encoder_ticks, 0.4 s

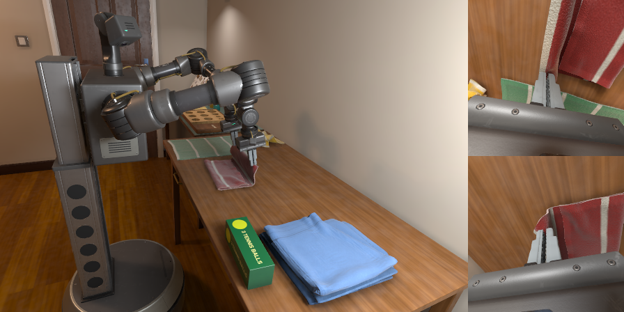R joints 112 21 -118 106 -65 3 86, 551 -173 867, 20 -1 -98, -98 6 -20, 4. L joints 109 5 -113 94 -66 6 -95, 562 53 867, 20 -2 -98, -98 5 -20, 3. Torso joints 622. Base. Camera 64 -1092 1353, 36 84 -41, 93 -37 6
3326,2292,706,3258,1310,2084,3032,4,3291,2111,757,3114,1298,2121,966,3,622,0,0,2048

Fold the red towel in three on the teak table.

3336,2294,698,3438,1302,1939,3193,6,3297,2118,767,3300,1281,1980,1130,0,621,0,0,2048
